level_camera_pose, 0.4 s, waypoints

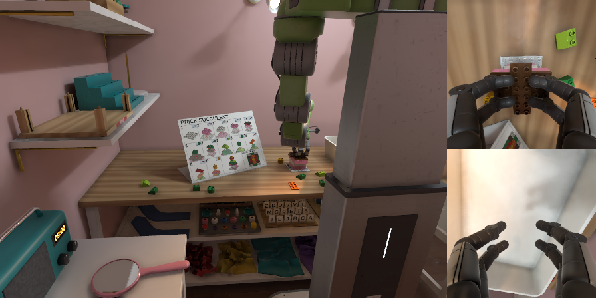R 803 391 1319, 0 100 0, -36 0 93, 46, tips 18 -31 146, 18 31 147, -18 31 146, -18 -31 147. L 382 488 1255, 2 100 0, 6 0 -100, 20, tips 18 17 130, 18 -19 130, -18 -17 130, -18 18 130. Base. Camera 562, 0 34 94, 100 0 0
R701598580500600500464500593046t500500500i500500500m500500500r500500500 L596622564502600500506500400020t500500500i500500500m500500500r500500500 B500500500

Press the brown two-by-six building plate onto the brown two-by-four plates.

L596624564502600500506500400016t500498499i500502499m500504498r500496498
